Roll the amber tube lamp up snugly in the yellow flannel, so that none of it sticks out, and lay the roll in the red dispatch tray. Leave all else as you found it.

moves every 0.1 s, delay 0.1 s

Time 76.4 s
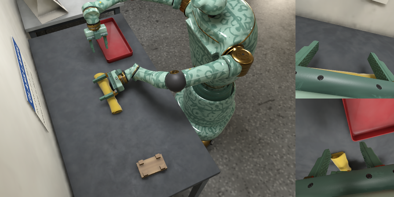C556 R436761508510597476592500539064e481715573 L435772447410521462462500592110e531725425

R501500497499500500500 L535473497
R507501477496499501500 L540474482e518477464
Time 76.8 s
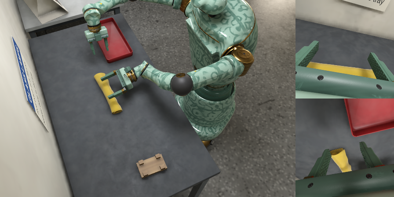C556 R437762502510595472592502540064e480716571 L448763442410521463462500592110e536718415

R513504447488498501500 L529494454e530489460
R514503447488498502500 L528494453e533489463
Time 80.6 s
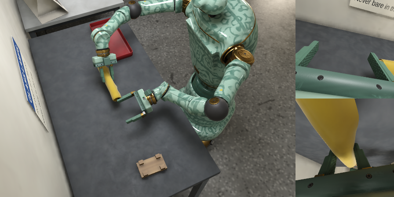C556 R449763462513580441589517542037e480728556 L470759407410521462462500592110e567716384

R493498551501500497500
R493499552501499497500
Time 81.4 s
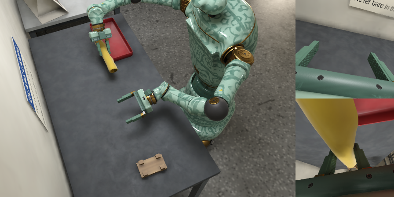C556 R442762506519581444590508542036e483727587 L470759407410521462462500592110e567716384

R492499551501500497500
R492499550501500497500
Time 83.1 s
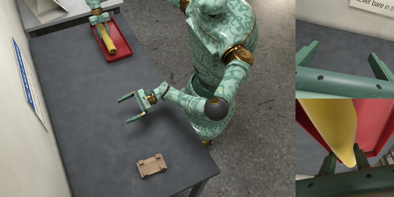C556 R438773545525581447591500542036e491729603 L470760407410521462462500592110e567716384

R515513506
R513507506
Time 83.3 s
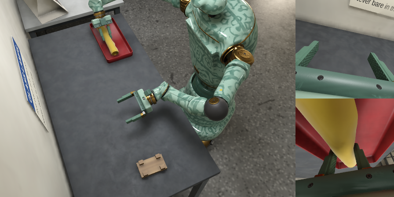C556 R442779547525581447591500542036e494731608 L470759407410521462462500592110e567716384

R507503504
hold
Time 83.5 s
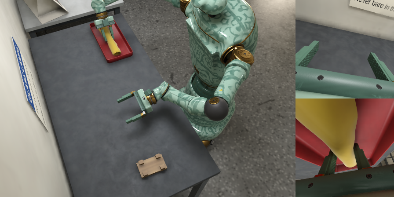C556 R444780548524581446591500542036e495731609 L470759407410521462462500592110e567716384

hold
hold
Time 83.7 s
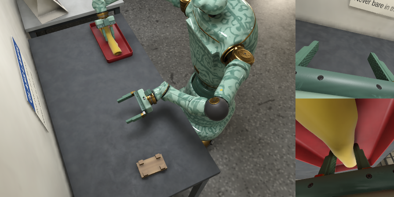C556 R444780548525581446591500542036e495731609 L470759407410521462462500592110e567716384

hold
R501499500
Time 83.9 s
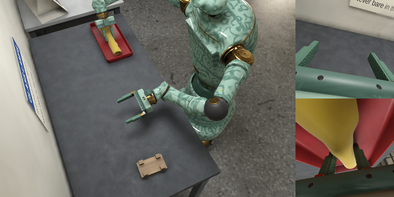C556 R444781548525581447591500542036e495731609 L470759407410521462462500592110e567716384

hold
hold
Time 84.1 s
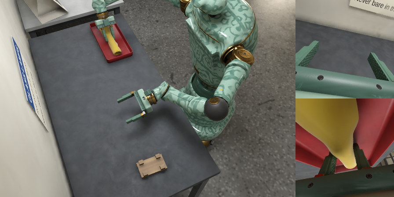C556 R444781548525581447591500542036e495731609 L470759407410521462462500592110e567716384

R501499500500500500522
hold
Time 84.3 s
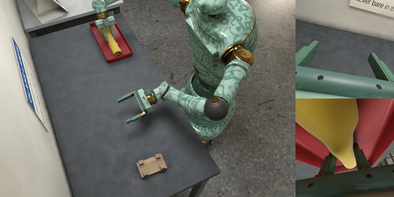C556 R444781548525581447591500542036e495731610 L470759407410521462462500592110e567716384

hold
R500500500
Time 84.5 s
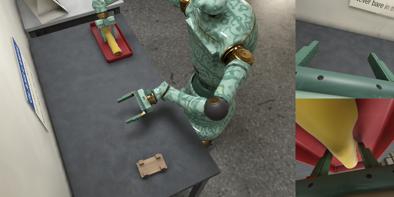C556 R444781548525581447591500542058e495731610 L470759407410521462462500592110e567716384

R500491501
R499474502
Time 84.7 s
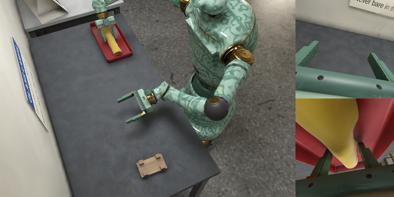C556 R444779548525581447591500542058e495731610 L470760407410521462462500592110e567716384

R498463505
R497461508
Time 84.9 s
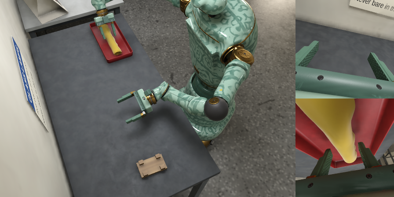C556 R444771549525581447591500542058e495728610 L470759407410521462462500592110e567716384

R495464512
R493465516
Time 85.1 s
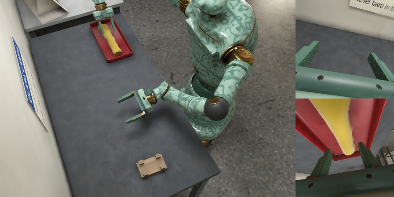C556 R442763552524581447591500542058e495725610 L470759407410521462462500592110e567716384

R494473514
hold
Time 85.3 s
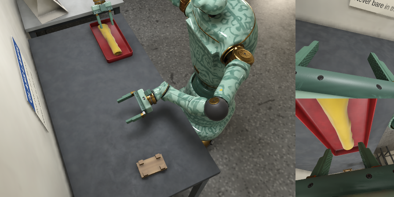C556 R441758555524581446591500542058e495724609 L470759407410521462462500592110e567716384

R500498501
hold
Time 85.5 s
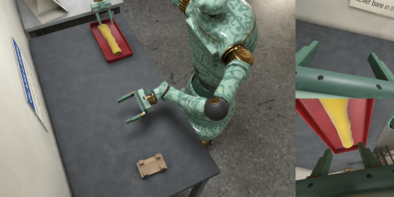C556 R441756556525581447591500542058e495722609 L470759407410521462462500592110e567716384

hold
hold
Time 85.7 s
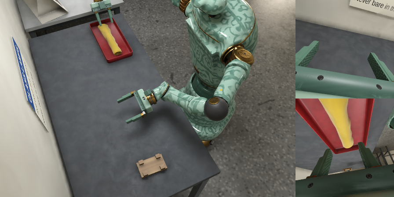C556 R441757556525581447591500542058e495722609 L470759407410521462462500592110e567716384

hold
hold
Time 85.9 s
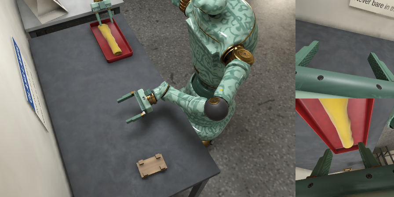C556 R441757556525581447591500542058e495722609 L470759407410521462462500592110e567716384

hold
hold
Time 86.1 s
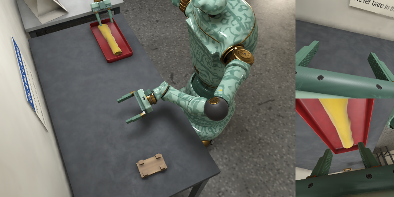C556 R441757556525581447591500542058e495722609 L470759407410521462462500592110e567716384

hold
hold
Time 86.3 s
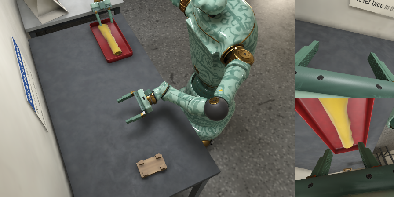C556 R441757556525581447591500542058e495722609 L470759407410521462462500592110e567716384

done
